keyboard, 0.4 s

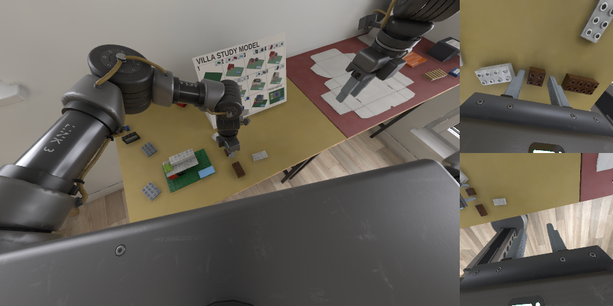R 328 314 347, -1 100 0, 90 1 44, 42. L -5 603 327, 0 100 0, 42 0 -91, 48. Camera 628, 0 89 46, 100 0 0

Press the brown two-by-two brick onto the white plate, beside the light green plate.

L> a1 x32
